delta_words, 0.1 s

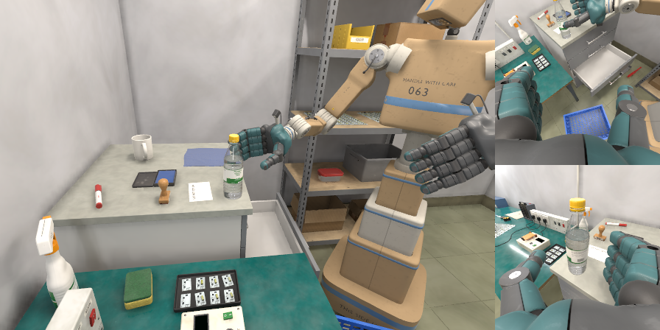R 23 341 817, -72 23 -66, -67 1 74, 124, tips 0 -78 181, 43 72 184, 14 72 184, -14 72 184, -43 72 184. L 463 258 621, -74 59 30, 47 14 87, 156, tips 0 97 180, 43 -93 183, 14 -93 183, -14 -93 183, -43 -93 183. Camera 1362, 2 42 91, 100 -4 0

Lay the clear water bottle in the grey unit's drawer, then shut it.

R left 15 down 12 near 13 tipaway 0 close 19t500511500i500489500m500489500r500489500l500489500 L right 0 tipaway 0
